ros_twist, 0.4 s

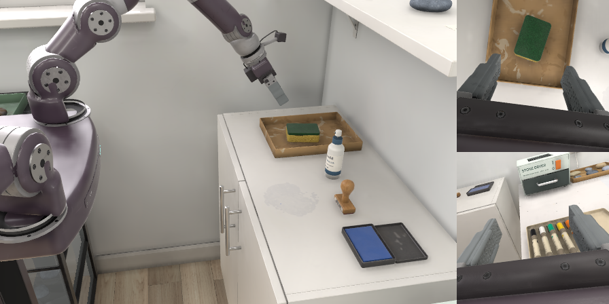R 224 -396 61, 99 -10 -7, -10 -99 -3, 94. L 625 308 156, 54 -1 -84, -3 -100 0, 84. Camera 303 -795 654, 14 84 -52, 99 -16 -1

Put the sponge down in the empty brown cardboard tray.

finished: true
